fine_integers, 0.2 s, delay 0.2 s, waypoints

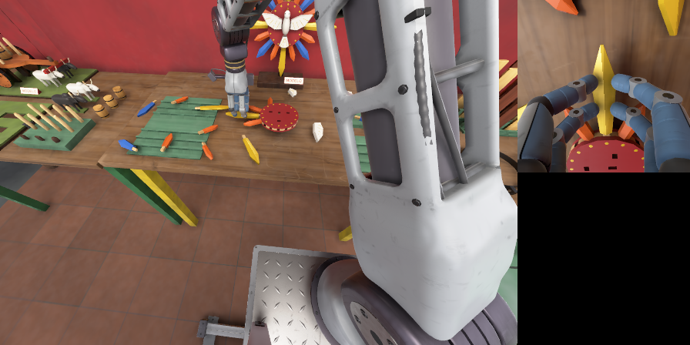R 843 319 900, 1 -1 -100, 100 -2 1, 14, tips 19 -13 145, 18 17 146, -18 15 145, -18 -14 145. Base. Camera 306 198 1299, 56 6 -83, 10 -100 0
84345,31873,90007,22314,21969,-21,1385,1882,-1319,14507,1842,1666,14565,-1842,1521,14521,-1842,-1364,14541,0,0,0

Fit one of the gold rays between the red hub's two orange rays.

84343,30898,90001,22296,21902,-178,0,1873,1567,12807,1842,-2541,11764,-1842,-2478,11822,-1842,2736,11645,0,9,5
